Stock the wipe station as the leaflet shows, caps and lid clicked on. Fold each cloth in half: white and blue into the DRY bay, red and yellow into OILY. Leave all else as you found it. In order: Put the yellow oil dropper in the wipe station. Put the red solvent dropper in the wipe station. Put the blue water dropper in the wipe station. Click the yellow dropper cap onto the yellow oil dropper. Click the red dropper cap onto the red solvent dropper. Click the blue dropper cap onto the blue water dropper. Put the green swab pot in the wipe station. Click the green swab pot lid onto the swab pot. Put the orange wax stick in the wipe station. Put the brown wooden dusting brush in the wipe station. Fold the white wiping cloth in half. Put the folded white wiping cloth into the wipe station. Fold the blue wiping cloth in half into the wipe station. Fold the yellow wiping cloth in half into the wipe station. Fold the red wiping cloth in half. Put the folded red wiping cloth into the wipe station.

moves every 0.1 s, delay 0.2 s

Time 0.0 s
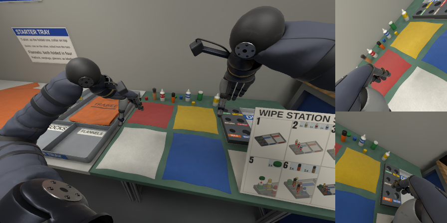C535 R551550336500600500549500587096t515488623i521606624m504606625r487607622l472604602e603523268 L470571349500600500451500413096t515512623i521394624m504394625r487393622l472396602e393568310 E529535

hold
E490501
E465502
E432504
E401506
E382507
E379507
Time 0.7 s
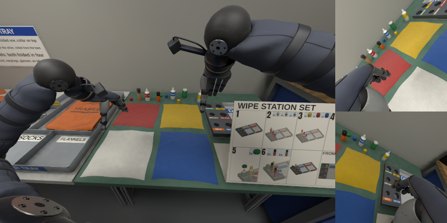C536 R532550342500600500533500595096t515488623i521606624m504606625r487607622l472604602e595523285 L450571340500600500467500405096t515512623i521394624m504394625r487393622l472396602e381568289 E519536

E395506
E426504
hold
hold
hold
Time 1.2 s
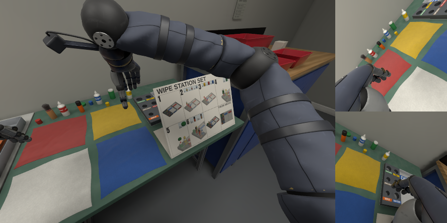C537 R467549339500600500476500597096t515488623i521606624m504606625r487607622l472604602e551522325 L399570293500600500524500403096t515512623i521394624m504394625r487393622l472396602e369567212 E486538

hold
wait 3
R500498500 L500498500
R500492500e500492500 L500492500e500492500
R500484500e500484500 L500484500e500485500
R501478499e500479500 L501478500e500478500
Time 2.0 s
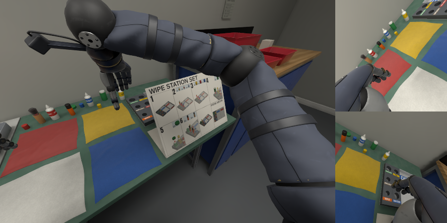C537 R465549338500600500474500597096t515488623i521606624m504606625r487607622l472604602e549521325 L398570291500600500526500403096t515512623i521394624m504394625r487393622l472396602e370565210 E485538

R501474499e500477499 L501474500e499471498
R500475500e500477499 L500475500e499472498
R500479500e500479500 L500479500e500479499
R500479500e500479500 L500479500e500480500
R500480501e500480500 L501480500e500480500
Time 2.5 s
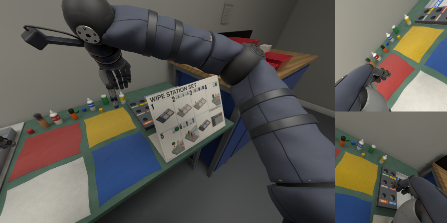C537 R465547338500600500474500597096t515488623i521606624m504606625r487607622l472604602e549520325 L398568291500600500526500403096t515512623i521394624m504394625r487393622l472396602e369563209 E485538

R500481500e500481500 L501481500e500481500
R501482500e500481500 L500482500e500483501
R501485500e501483501 L500485500e501489502
R500493500e501490502 L500492500e501497503
R500499500 Le500501500
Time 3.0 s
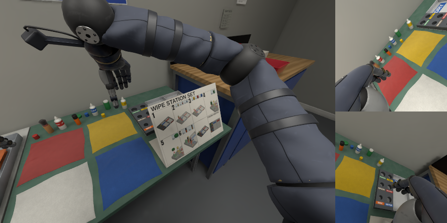C537 R465548338500600500474500597096t515488623i521606624m504606625r487607622l472604602e549520325 L398569291500600500526500403096t515512623i521394624m504394625r487393622l472396602e369564209 E485538

hold
hold
hold
R506500499e508494499
R513501499e516489497
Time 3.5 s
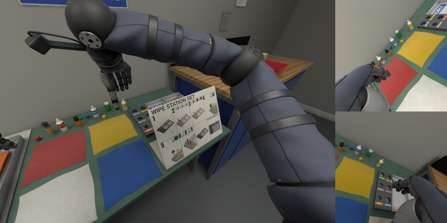C537 R465549338500600500474500597096t515488623i521606624m504606625r487607622l472604602e549522325 L398570291500600500526500403096t515512623i521394624m504394625r487393622l472396602e370567210 E485538

R521501499e522494499
R527502498e526501501
R533503498
R538504497
R542504497
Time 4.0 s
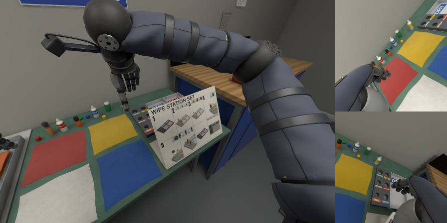C537 R475550337500600500474500597096t515488623i521606624m504606625r487607622l472604602e562520325 L398570291500600500526500403096t515512623i521394624m504394625r487393622l472396602e370566210 E485538

R545504497
R546505497
R546505497
R546505497
R545504496
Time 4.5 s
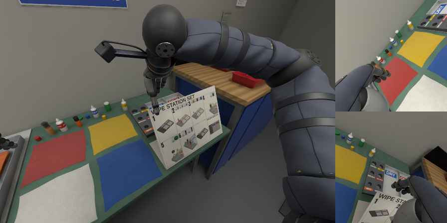C537 R499553336500600500474500597096t515488623i521606624m504606625r487607622l472604602e586526323 L398570291500600500526500403096t515512623i521394624m504394625r487393622l472396602e369566210 E485538

R545504496
R546505497
R545505497
R544504497
R541504497e536513470
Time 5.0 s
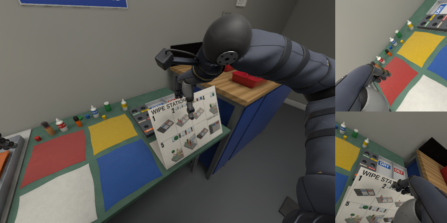C537 R525556334500600500474500597096t515488623i521606624m504606625r487607622l472604602e610534312 L398570291500600500526500403096t515512623i521394624m504394625r487393622l472396602e370566210 E485538

R537504497 L500500499
R532503497
R528503498
R524502499
R519502499
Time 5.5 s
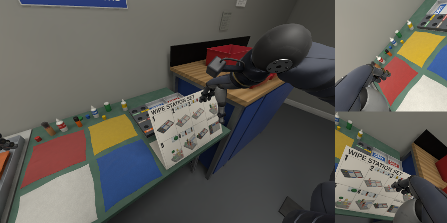C537 R545558332500600500474500597096t515488623i521606624m504606625r487607622l472604602e627542296 L398570291500600500526500403096t515512623i521394624m504394625r487393622l472396602e370567210 E485538

R514501499
R510501499
R506501500
R502500500
hold
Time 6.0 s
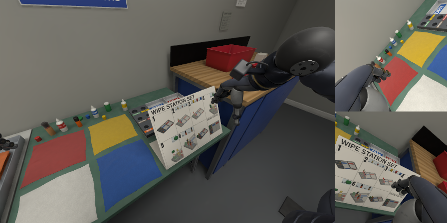C537 R554559332500600500474500597096t515488623i521606624m504606625r487607622l472604602e631546289 L398570291500600500526500403096t515512623i521394624m504394625r487393622l472396602e370567210 E485538

hold
L500500500 B503500498
B513500493
B526500485
B539499478
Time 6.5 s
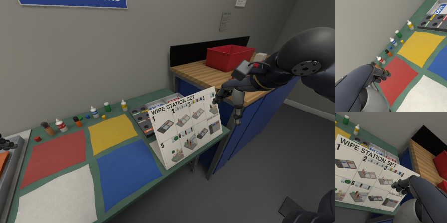C537 R554559332500600500474500597096t515488623i521606624m504606625r487607622l472604602e631546291 L398570291500600501526501403096t515512623i521394624m504394625r487393622l472396602e369567211 E485538

B549499472
L500501504 B556498470
R501501501 B560498468
B559498468
B555498470
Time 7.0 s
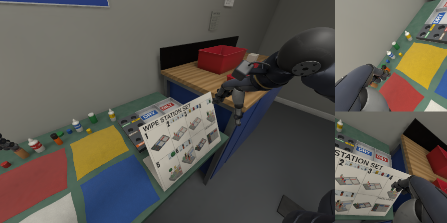C537 R554559332500600500474500597096t515488623i521606624m504606625r487607622l472604602e632546289 L398570291500600500526500403096t515512623i521394624m504394625r487393622l472396602e370567210 E485538

B549499473
B540499480
B527500485
R500498496 B513500493
hold
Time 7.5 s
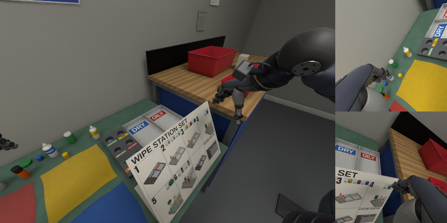C538 R554559331500600499474501597096t515488623i521606624m504606625r487607622l472604602e632545288 L398571290500600499526499403096t515512623i521394624m504394625r487393622l472396602e370567208 E485538

hold
hold
hold
hold
E512502
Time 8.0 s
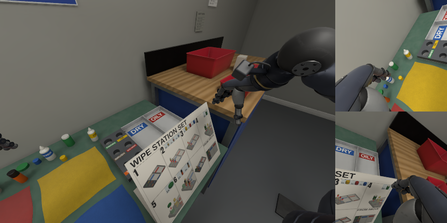C537 R554559332500600500474500597096t515488623i521606624m504606625r487607622l472604602e631546289 L398570291500600500526500403096t515512623i521394624m504394625r487393622l472396602e370567210 E485538

E538506
E572511
E600516
E614518
E608517
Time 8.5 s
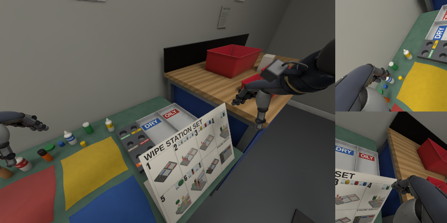C540 R578558317500600500499500600096t515488623i521606624m504606625r487607622l472604602e642545257 L416570316500600500501500400096t515512623i521394624m504394625r487393622l472396602e369566245 E499540

E584513
E550507
hold
hold
hold
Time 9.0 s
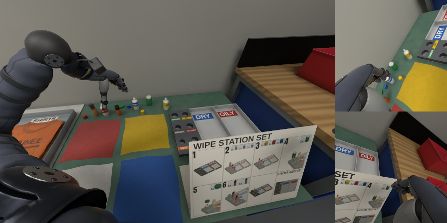C543 R606557281500600500540500592096t515488623i521606624m504606625r487607622l472604602e641544200 L459568346500600500460500408096t515512623i521394624m504394625r487393622l472396602e386565300 E524544

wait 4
Lr500504501
Li501500500m501500500r500524499l501512505
Li502500500m502500500r501558481l504543504
Lr502561455l507563481
Li502500500r503540449l506551455
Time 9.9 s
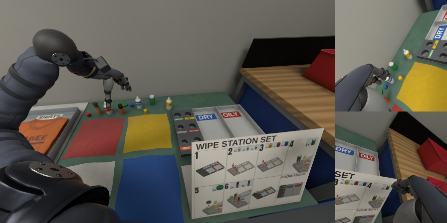C543 R607557280500600500541500591096t515488623i521606624m504606625r487607622l472604602e640544199 L459568347500600500459500409096t515512623i522395624m505394625r487420620l473411608e387565301 E524544

Ll503524457
hold
Ll500500494
L501500501t500495501i500509501m500506500r500500496l500500496
L504502505t500488501i500515501m500512500
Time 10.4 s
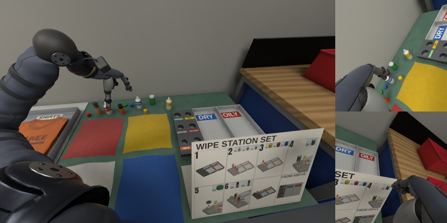C543 R607557280500600500541500591096t515488623i521606624m504606625r487607622l472604602e640544199 L459568347500600500459500409096t515512623i524395624m506394625r490460569l478461563e387565301 E524544

L508504510i500514501m500512500e497481499
L511506513t500487500i500511500m500512500e499484503
L512508515t500493500i500504500m500510500e507502512
L516510521500501500500t500493500i500504500m500505500e520522526
L521513526t500498500i500499500m501500500
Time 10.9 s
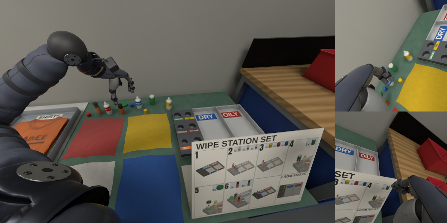C543 R607557280500600500541500591096t515488623i521606624m504606625r487607622l472604602e640544199 L464571352500600500459500409070t515496624i524413626m506410625r490460566l478461560e387560304 E524544

L524515530500501500500t500494500i500502500m500501500l501499499
L526516531t500498500i500501500m500502500l501500500
L527516532501501500500t500496500l500500499
L526516532t500501500m500502500l500501500
L526516533501501500500l500499500
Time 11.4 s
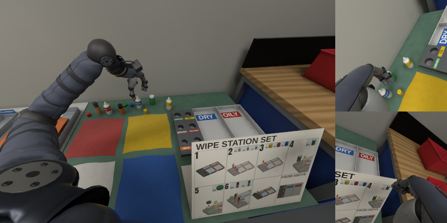C543 R607557280500600500541500591096t515488623i521606624m504606625r487607622l472604602e640544199 L477579368500600499457499410063t515491624i524414626m506413625r490460566l479461560e404574320 E524544

L526516533t500501500l501500500
L526517533
L526517533501501499500
L526516533
L525516533501501500500e533509511
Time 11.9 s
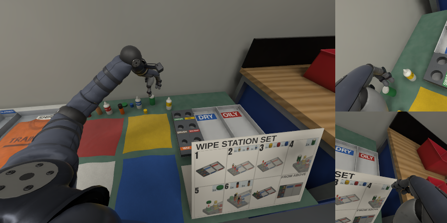C543 R607557280500600500541500591096t515488623i521606624m504606625r487607622l472604602e640544199 L492588387500600499456499410063t515492624i524414626m506414625r490460566l479461559e421580329 E524544

L525518533
L524521531
L520526527501501499500
L515533521
L509536513
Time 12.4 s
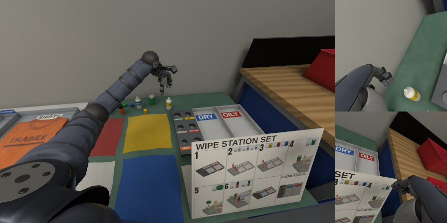C543 R607557280500600500541500591096t515488623i521606624m504606625r487607622l472604602e640544199 L505599404499600500454499411063t515492624i524414626m506414625r490460566l479461559e438583334 E524544

L503536506
L500533502
L499529500
L500524500
L500520500
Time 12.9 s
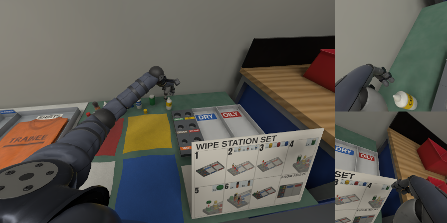C543 R607557280500600500541500591096t515488623i521606624m504606625r487607622l472604602e640544199 L508617407500600500454500411063t515492624i524414626m506414625r490460566l479461559e441590332 E524544

L499516500
L499511500
L500506500
hold
hold
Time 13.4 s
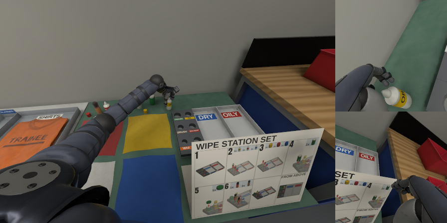C543 R607557280500600500541500591096t515488623i521606624m504606625r487607622l472604602e640544199 L508625407500600500454500411063t515492624i524414626m506414625r490460566l479461559e441593330 E524544

Lt500497500i500502500m500503500
Lt500494500i500504500m500505500
Lm500505500
Lt500495500i500504500m500505500
Lt500496500i500505500m500505500
Lt500496500i500505500m500505500
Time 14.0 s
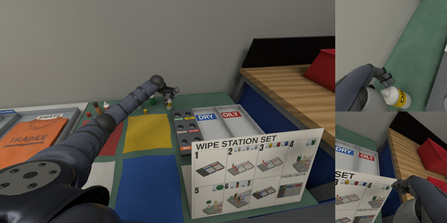C543 R607557280500600500541500591096t515488623i521606624m504606625r487607622l472604602e640544199 L508625407500600500454500411052t515486624i524418626m506420625r490460566l479461559e441593330 E524544

Lt500496500i500505500m500505500
Lt500496500i500506500m500505500
Li500506500m500505500
Lt500496500i500506500m500505500
Li500506500m500505500
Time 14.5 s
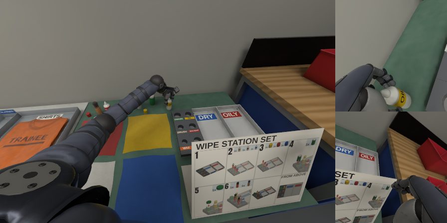C543 R607557280500600500541500591096t515488623i521606624m504606625r487607622l472604602e640544199 L508625407500600500454500411039t516481624i524427626m506428625r490460566l479461559e441593330 E524544

Lt499496500i500506500m500505500
Lt499496500i500506500m500505500
Lt500498500i500502500m500501500
Lt501490498i499505498m500504498r500499499l500500499
Lt502483496i499508497m500507497r500500497l500500497
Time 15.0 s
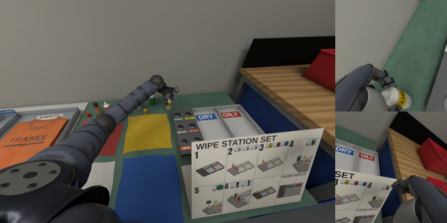C543 R607557280500600500541500591096t515488623i521606624m504606625r487607622l472604602e640544199 L508625407500600500454500411031t515479625i524433626m506433626r490460566l479461559e441593330 E524544

Lt502479495i499510497m500509497
Lm500508497r500500497
Lt502480495i498511497m500510497r500500497l501499497
hold
Lr500500497
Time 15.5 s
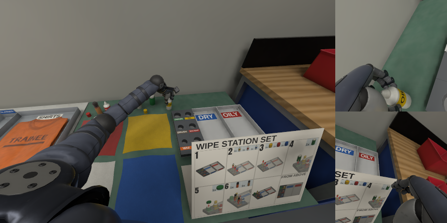C543 R607557280500600500541500591096t515488623i521606624m504606625r487607622l472604602e640544199 L508625407500600500454500411029t515477624i524433625m506433625r490460562l479461556e441593330 E524544

Lr500500497l500500498
L500495499
L500488499
L499480500500501500500r499499498l500499498
L500475500
